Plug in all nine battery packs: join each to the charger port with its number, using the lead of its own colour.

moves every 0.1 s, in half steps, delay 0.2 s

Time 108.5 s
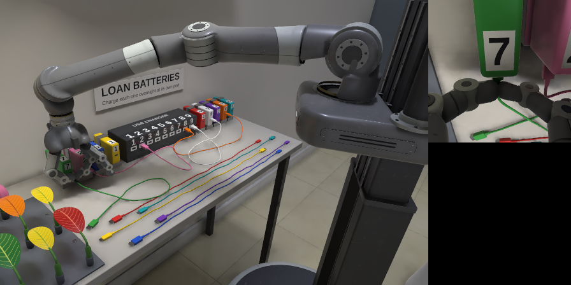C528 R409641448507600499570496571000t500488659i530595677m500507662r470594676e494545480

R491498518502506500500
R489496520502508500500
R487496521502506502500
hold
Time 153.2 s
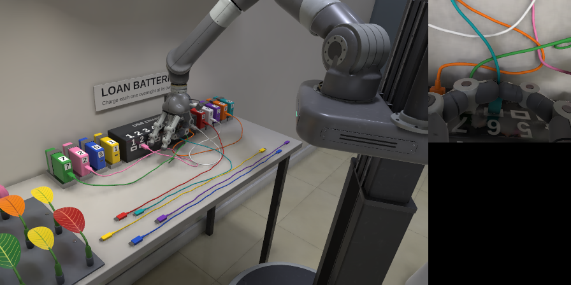C528 R476641527503600493443496418000t500488660i530614665m500507662r470614665e540500526

R494500506500504502500t500511493i500498501m500483489r500498501
R498500502500504500500
R502500500500504500500t500512492i500499501m500482488r500498501e506500504
Ri500499501m500481487
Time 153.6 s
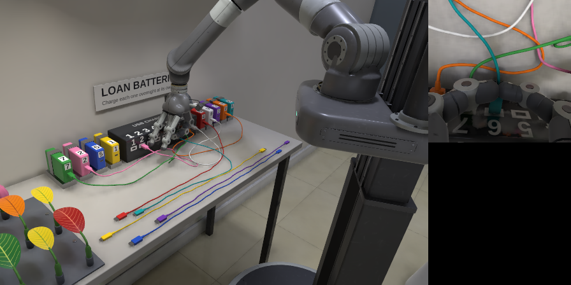C528 R476641527502600493441496419000t500488660i530612667m500507662r470612667e541499526

R502500500
Rt500513491i500498501m500480486r500499501
hold
Rt500514491i500498501m500478485r500498502
hold
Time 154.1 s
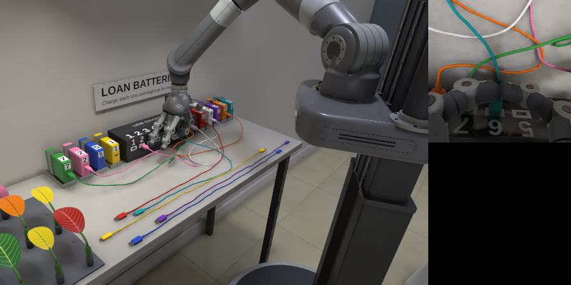C528 R476641527502600493441496420000t500488659i530610668m500507662r470610668e541499526

R500500500t500513491m500480486r500499500
R498500502t500506494i500506496m500490491r500506496
Rt500496498i500512491m500504497r500513490
Rt500492499i500513490m500510498r500514489
R500490500t500492500i500510492m500512500r500510492
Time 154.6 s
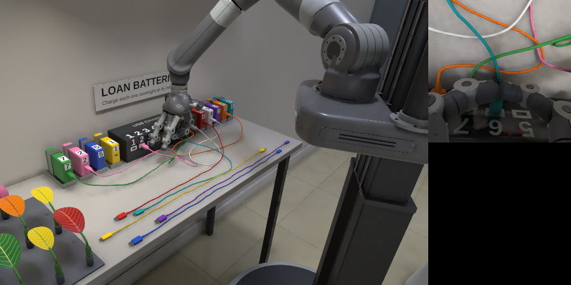C528 R476641527502600493441496420000t500488659i530612667m500507661r470613667e541500526

R508472494t500493500m500508501
R513456477500498500500t500497500i500503498
R510446456500492500500t500499500
R499454432500484500500t500501500m500499500
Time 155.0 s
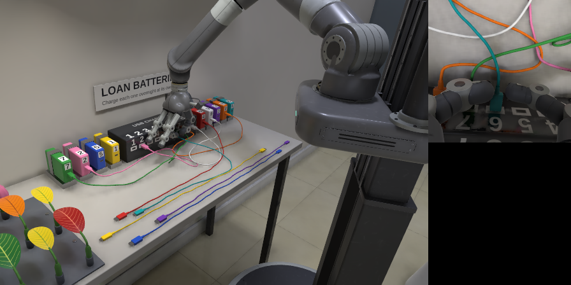C528 R477637526502600493441496420015t500480658i530624657m500518660r470625657e543494525

R485476413500474502500
R474494399500468502500e467490473
R472500395500468500500e459500474
R472500395500468500500
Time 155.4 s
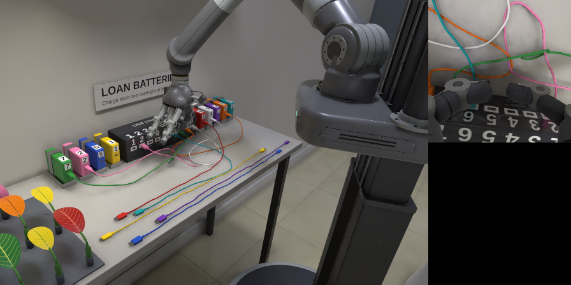C528 R476629510502600494454495411014t500480658i530625657m500517660r470625657e540487518

R472500395498468502500
R472500395498468502500
R472500395500468502500e455508466
R470500395500468502500
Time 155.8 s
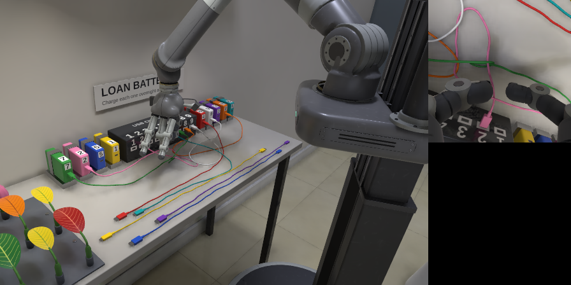C528 R470629487503600494477495403013t500480658i530625657m500517660r470625657e529487511

R472500397498468502500
R472500397498468502500
R472500397498468502500e454518460
R472498395498468502500e457522462
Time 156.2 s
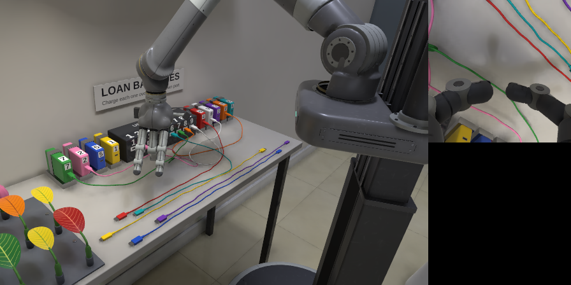C528 R464630464503600494502494400013t500480658i530625657m500517660r470625657e519489502

R472500397498468502500
R472502399498470502500
R474510403498470502500
R479518423498476502500e463536463
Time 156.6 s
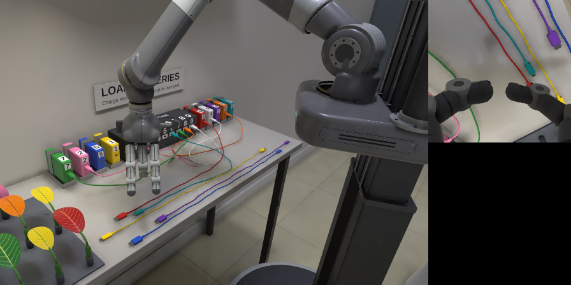C528 R457630441503600494526494404013t500480658i530625657m500517660r470625657e509495491

R488530456498486502500
R495530484
R500516496
hold
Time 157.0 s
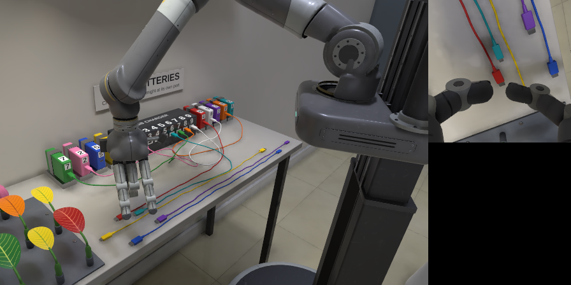C528 R454635426503600494541493409013t500480658i530625657m500517660r470625657e502501485

hold
R500500502
hold
hold
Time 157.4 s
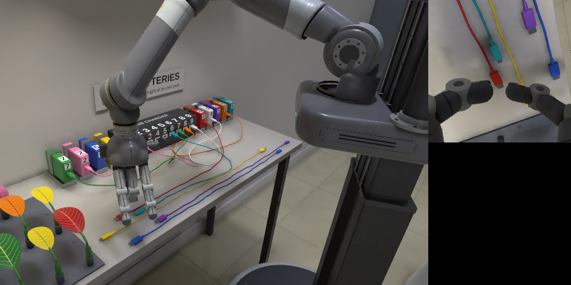C528 R454636426503600493540493409013t500480658i530625657m500517660r470625657e502502485

R500500502
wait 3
R496514502t500496500m500504500
R494530502
R492544502m500504500
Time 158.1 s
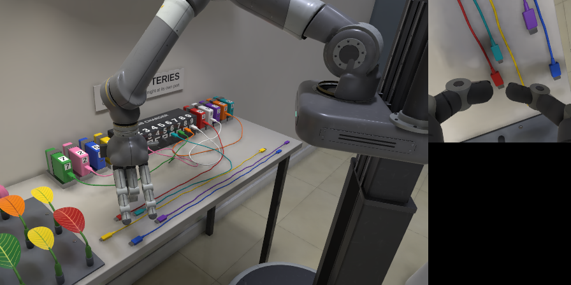C528 R453637427503600493540493409015t500480658i530625657m500518660r470625657e502503485

R494552502
R496550502e486538497
R498542502e490532498
R500532502e494524500
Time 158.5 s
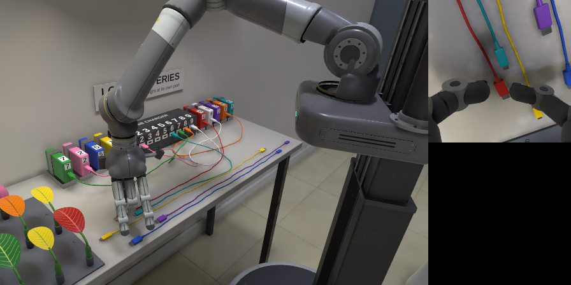C528 R452647427503600493540493409022t500477658i530625657m500522660r470625657e499510484

R502522500
R500510498
hold
hold
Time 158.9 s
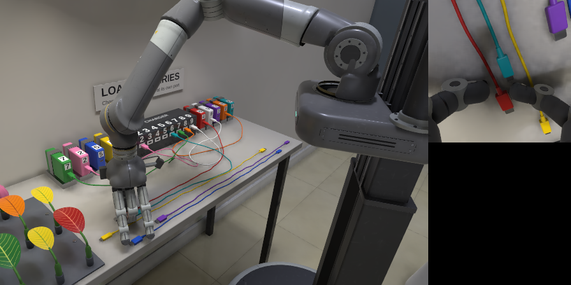C528 R452653427503600493540493409022t500477658i530625657m500522660r470625657e497514484

hold
Rt500506500m500495500
hold
Rm500495500
Rt500504500m500495500
Rm500495500
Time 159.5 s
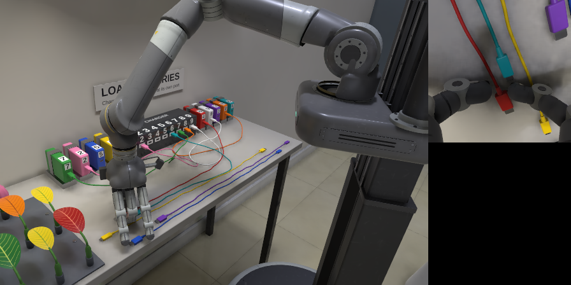C528 R452653427503600493540493409013t500481658i530625657m500518660r470625657e497514484

Rt500503500m500495500
Rt500504500m500495500
Rt500502498m500495497
R500494500i500498502r500498502
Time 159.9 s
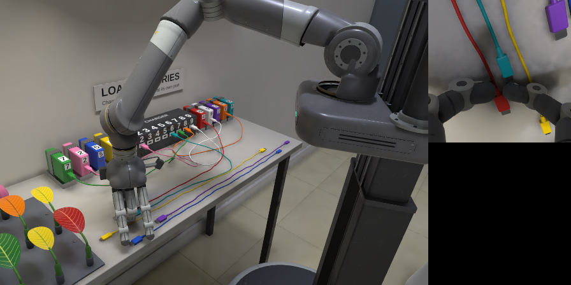C528 R452653427503600493540493409005t500484658i530625657m500512660r470625657e497514484

R500482500t500503498i500496503m500495497r500496503
R500464500i500495504r500495504
R500450500i500496503m500495499r500496504
R500442500t500504499i500493506m500494498r500493506
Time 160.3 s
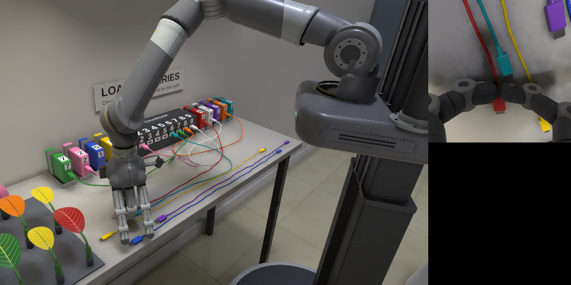C528 R452650427503600494540493409000t500486657i530621660m500509658r470622660e498511484

R500438502t500505498i500492506m500493497r500493505
R502442500t500506497i500495504m500492496r500496503e516466509
R500454500i500499500m500491495
R500474500t500507496i500499500m500490494r500497502
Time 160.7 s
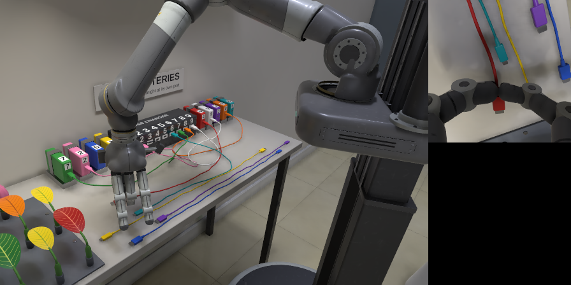C528 R452637427502600493540493409000t500486658i530614666m500508659r470614666e502502486

R500490500i500498501r500498501
Rt500508496i500498502m500489494r500498501
Ri500498501m500488493r500498501
Rt500509495i500498501m500487493
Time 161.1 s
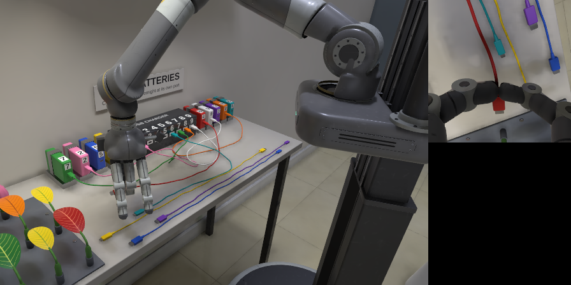C528 R452632427503600493540493409000t500486658i530612667m500508659r470612667e503500486

Rm500487492
Rt500509495m500486491
Ri500499501m500485491r500499501
Rt500510494m500484490
Ri500514489r500514489
Ri500517487r500516487
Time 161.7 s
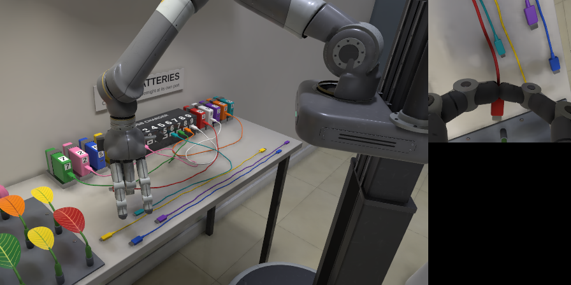C528 R452632427503600493540493409000t500488658i530610668m500508660r470610668e503500486

hold
hold
hold
hold
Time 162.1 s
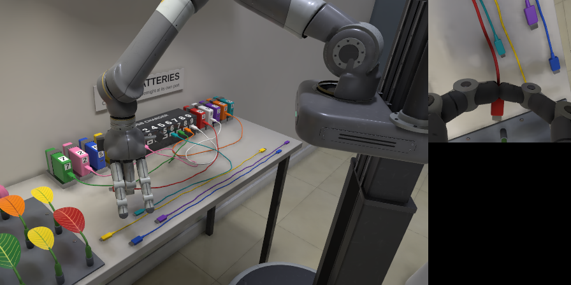C528 R452632427503600493540493409000t500488658i530627655m500508660r470625656e503500486

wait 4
R505500518500506500500
R511500538500514500500
R518500559500524498500
R525500575500532498500e532480539
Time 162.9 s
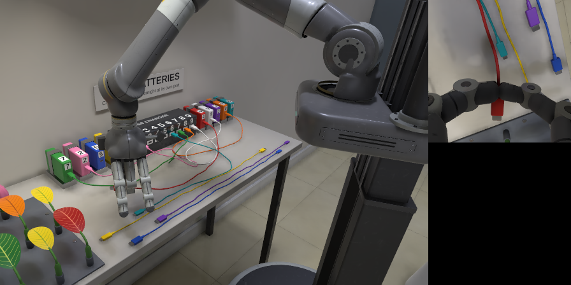C528 R453632431502600493536493407000t500488658i530627655m500508660r470626656e505498488

R525500585500534498500e538478543
R528500591500536498500e540478541
R528500591500536496500e540480541
R528500591502536496500e540482539
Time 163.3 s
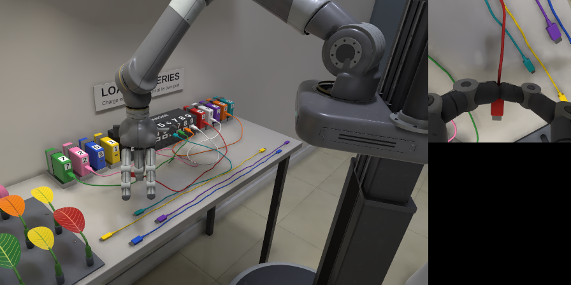C528 R458632449502600493511493401000t500488658i530627655m500508660r470626656e513493497

R529500589502536498500e541482536
R527500589500536498500
R528500591500536496500
R528500591500538496500
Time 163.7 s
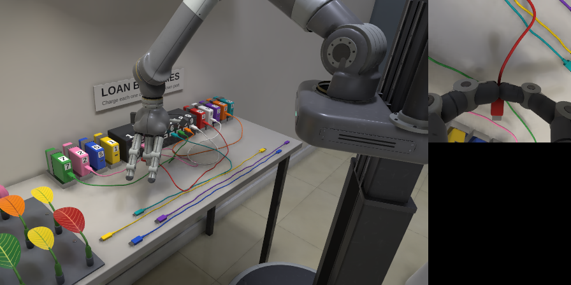C528 R464632469502600492482493402000t500488658i530627655m500508660r470626656e522490505

R528500591500538498500
R527500589500536498500e543496534
R526502591500536498500
R521508589500534498500
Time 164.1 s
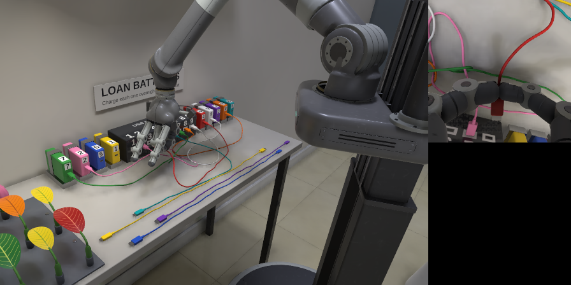C528 R470632489501600492455493411000t500488658i530627655m500508660r470626656e531488512

R505524576500526500500
R490538558500516500500
R481540539
R481534525500502500500
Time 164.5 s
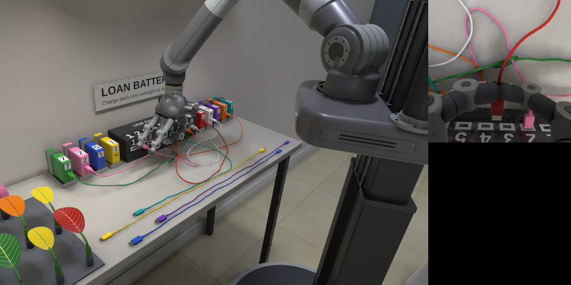C528 R472637506500600491438493422000t500488658i530627655m500508660r470626656e535492519

R488518510
hold
hold
hold
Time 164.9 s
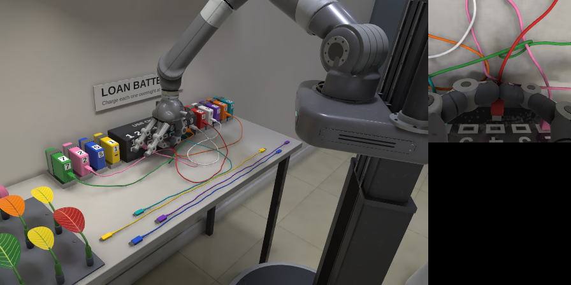C528 R469641509500600490437493423000t500488658i530627655m500508660r470626656e533498520

hold
hold
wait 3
R496502504
R492502508
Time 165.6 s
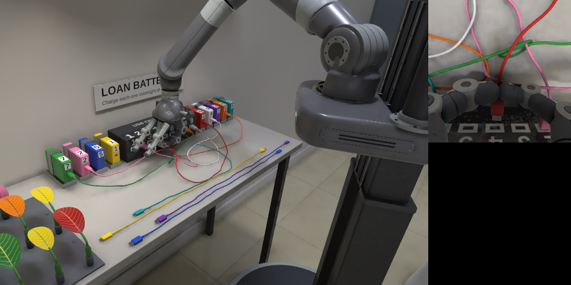C528 R469641509500600491437493422000t500488658i530627655m500508660r470626656e533497520

R490502508
R492500508
R492500508
R490500508
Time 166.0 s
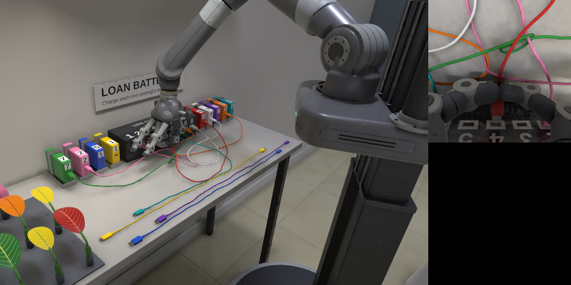C528 R468642511500600490437493422000t500488658i530627655m500508660r470626656e533499520

R490498506
R490498506500496500500
R490496506500492500500
R488496508502492500500
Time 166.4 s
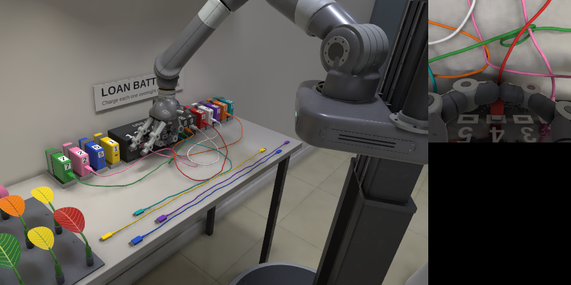C528 R466642512501600490438493422000t500488658i530627655m500508660r470626656e532500521

R488496508502496502500
hold
hold
R486496509500496500500
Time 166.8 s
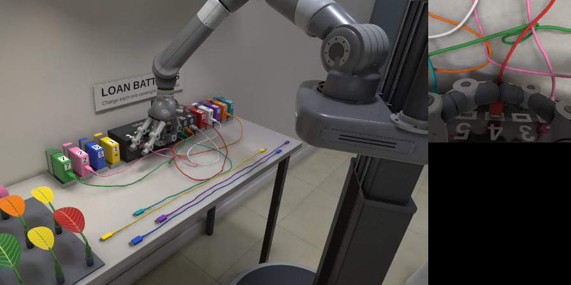C528 R465642513501600491441493420000t500488658i530627655m500508660r470626656e532501521

R482496513500492500500e502514508
R482498513500494502500
R484498511
hold
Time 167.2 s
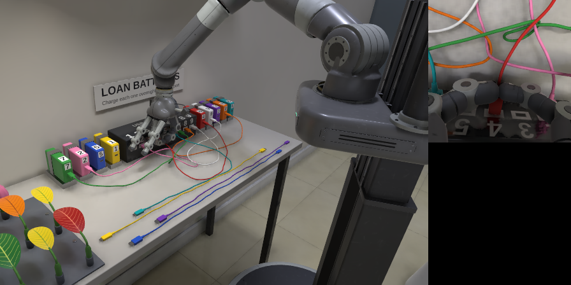C528 R464641513502600490444493418000t500488658i530627655m500508660r470626656e532502522

R486498511
R492498506500502502500
R498498500500504502500
R502500498500506500500
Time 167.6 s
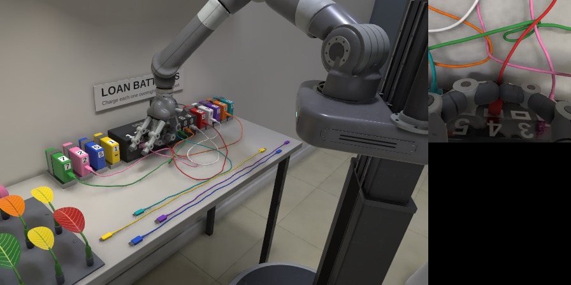C528 R464641513501600490443493418000t500488658i530627655m500508660r470626656e533502522

R504500496
R506500496500502500500
hold
hold
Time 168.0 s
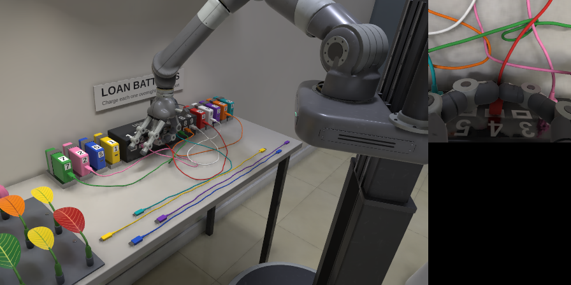C528 R464641513500600491440493420000t500488658i530627655m500508660r470626656e533501522

R502500498t500497500i500498502m500505500r500499501
Rt500487500m500516500
R500500498t500485501m500519500
R500496500t500490500m500511500
R506482496t500497500m500502500
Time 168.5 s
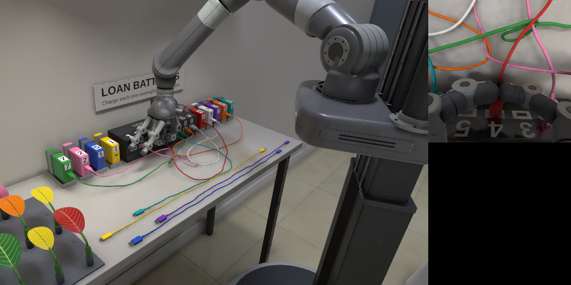C528 R465641513501600490440493420011t500482658i530625657m500516660r470625656e533501521

R512466490500498500500
R515452475500494500500
R514446457500486500500
R508462438502472500500
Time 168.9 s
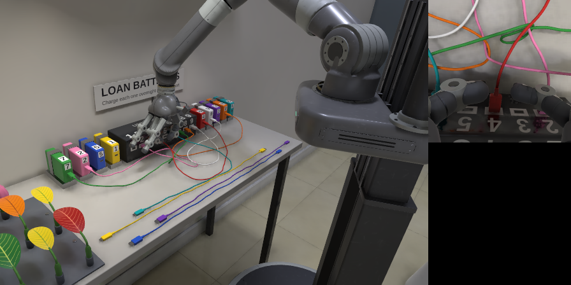C528 R466636511500600491441493419023t500476658i530625657m500522660r470625656e535495520

R501484422502458500500e485486483
R495498414500454500500e479500487
R493500414500454502500e475504483
R495500414500452502500
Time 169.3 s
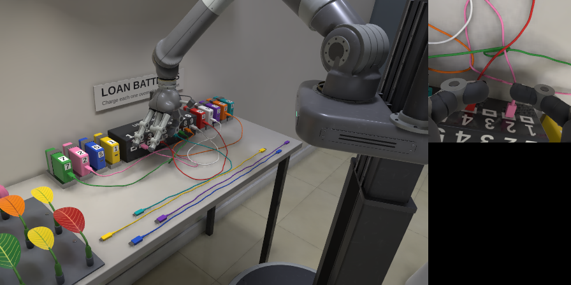C528 R468629497502600492463493407023t500476658i530625657m500522660r470625656e533490516

R495500416500454502500
R493500414500454502500
R493500416500454502500
R495500414498454500500e469514481
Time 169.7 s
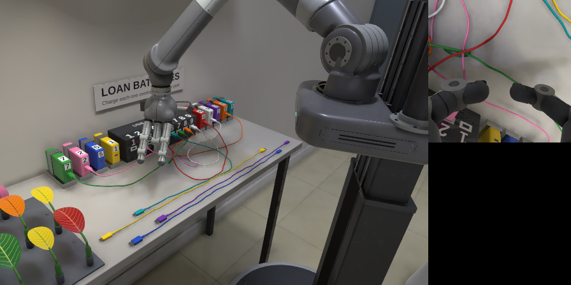C528 R466630478503600493498493400023t500476658i530625657m500522660r470625656e526490510

R495500416498454500500e469518483
R495500418500454502500e467516477
R495500416498454502500
R495500414498454502500
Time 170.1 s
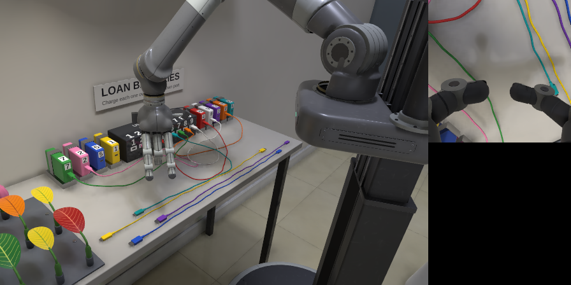C528 R465630459504600494533493406023t500476658i530625657m500522660r470625656e519493505

R493500418498454502500
R493508422498456502500
R495518432498462502500e465534473
R496528456500476500500e473534485
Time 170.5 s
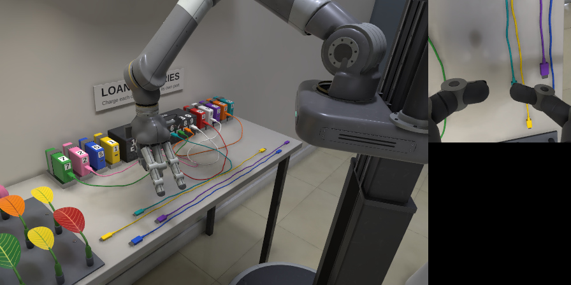C528 R464630441505600495564493424023t500476658i530625657m500522660r470625656e511497498

R499530480500490500500
R500520494
hold
hold
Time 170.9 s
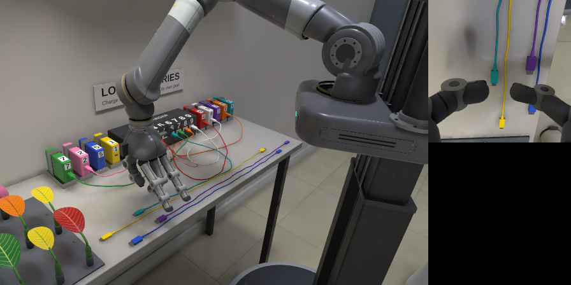C528 R463636433506600496575493435023t500476658i530625657m500522660r470625656e506503495

hold
R498514502
R494530504
R492544504498502500500
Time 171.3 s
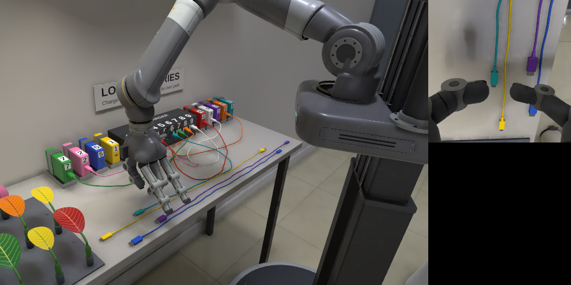C528 R463636433505600496575493434023t500476658i530625657m500522660r470625656e506504495

R492550504500504502500
R496548504e488538498
R498540502e492532502
R500532502
